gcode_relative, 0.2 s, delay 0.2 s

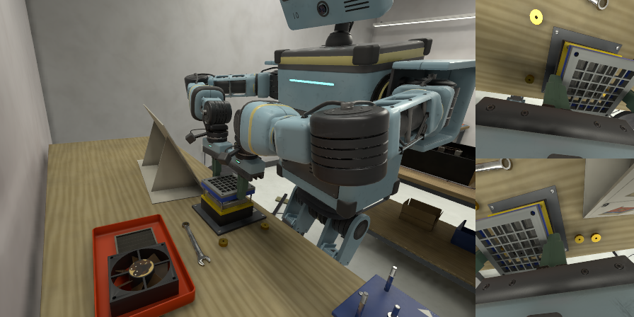R 326 -131 104, -1 5 -100, 12 -99 -5, 0. L 308 6 104, 0 -5 -100, 12 -99 5, 0. Base. Camera 628 527 432, -47 -82 -34, -88 47 8

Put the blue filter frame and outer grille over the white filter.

T1 G91 G1 X0.6 Y0.0 Z-9.7 A0.0 B0.0 C0.0 S0.1
T2 G91 G1 X0.0 Y-0.1 Z-10.0
